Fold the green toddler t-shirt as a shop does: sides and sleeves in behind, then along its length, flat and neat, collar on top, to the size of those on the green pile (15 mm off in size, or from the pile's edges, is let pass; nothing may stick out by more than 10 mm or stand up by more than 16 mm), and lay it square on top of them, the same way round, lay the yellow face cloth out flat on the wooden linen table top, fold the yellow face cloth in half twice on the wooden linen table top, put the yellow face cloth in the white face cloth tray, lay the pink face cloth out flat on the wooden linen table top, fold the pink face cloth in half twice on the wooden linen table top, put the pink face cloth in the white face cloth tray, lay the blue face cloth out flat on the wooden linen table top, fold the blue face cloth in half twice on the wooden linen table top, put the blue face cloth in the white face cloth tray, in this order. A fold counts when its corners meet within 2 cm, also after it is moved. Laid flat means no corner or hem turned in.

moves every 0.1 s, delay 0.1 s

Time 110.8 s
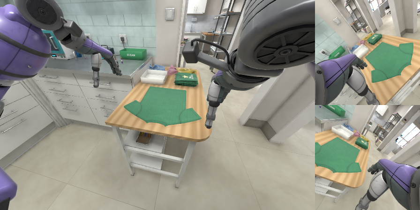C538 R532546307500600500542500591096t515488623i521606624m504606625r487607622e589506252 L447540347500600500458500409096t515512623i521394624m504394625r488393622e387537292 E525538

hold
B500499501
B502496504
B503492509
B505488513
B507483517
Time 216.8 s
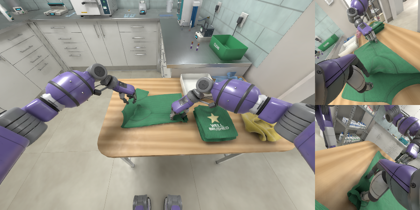C551 R522624328498600500403498476031t515516624i515579625m507543574r490540565e589558281 L456614347500600501401500486007t515469624i515438625m506457574r490460566e401562280 E500552

Ri501500500 L498512487500508500500t500496499i500505499m500500499r500500499
R500498500 L498513489500507500500t500496500i500503500m501500500r500501500
Rt501500500i500499500 L498514491t500499500i500502500
Rt501502500 L498514494t501496499i501504499m500500499r500500499
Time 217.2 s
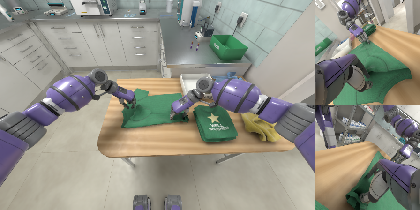C551 R522623328498600500403498476034t515513624i515580625m507543574r490540566e589558281 L455620341500600500400500496002t515466624i516441625m507457574r490460566e400565278 E500552

Rt501507500i500494500m500500499r500500499 L498510496t500501500i500499500m500500501r500500501
R500499500t501511499i501490499m500500497r500500497 L499505498t500497499i500503499m499500500r500500499
Rt500510499i501491499 Lt500494498i501506498m500500497r500500497
Rm500500497r500500497 L500500500r500500497
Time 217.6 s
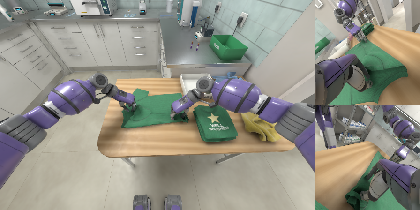C551 R522623328498600500403498476022t516521624i516572625m507544572r490540564e589558281 L454622340500600500400500496000t515464623i516443625m506457574r490460565e400566277 E500552

Rm500500497r500500497 Lt499503501i499497501m500500501r500500502
Rt499491501i499509501m499500503r500500503 Lt500504502i499496502r500500503
Lt500499500i500501500m500500501r500499500
Rm500500504 Lt500502501i500499501m500500501r500500501
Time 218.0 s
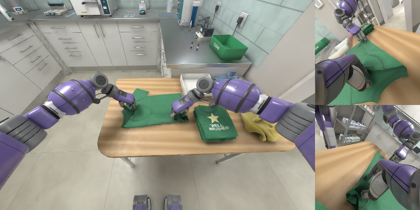C551 R522623328498600500403498476024t515520624i515574625m506543572r490540564e589558281 L454623340500600500400500496000t515464624i516443625m506457573r490460566e400566277 E500552

Lt500497499i500503499m500500499r500500499
Lt501494498i501505498m500500497r500500497
Lt501493498r500500497
Lm500500497r500500497
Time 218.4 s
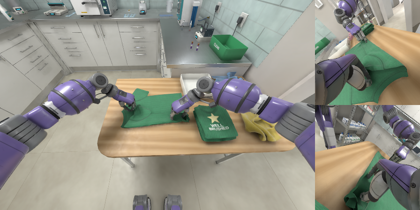C551 R522623328498600500403498476031t515515624i515578626m506543574r490540566e589558281 L454623340500600500400500496000t516460622i517448624m506457571r490459563e400566277 E500552

Lt499507502i498492502m500500503r500500502
L500501500t499509502i498490502m500500502r500500504
Lm500500502
L500502500m500500502
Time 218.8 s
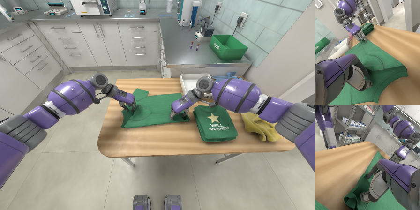C551 R522623328498600500403498476031t515515624i515578626m506543574r490540566e589558281 L454623340500600500400500496003t515466624i516440625m506457572r490460565e400566277 E500552

L500502500
L500502500
L500502500
L500502500
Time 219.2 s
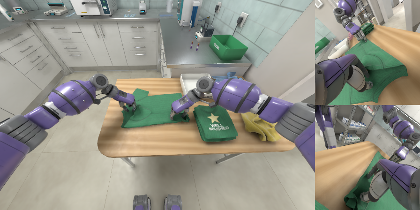C551 R522623328498600500403498476031t515515624i515578626m506543574r490540566e589558281 L454623340500600500400500496006t515468624i515438626m506457574r490460566e400566277 E500552

L500502500
L500502500
L500502500
L500502500
hold
L498502500
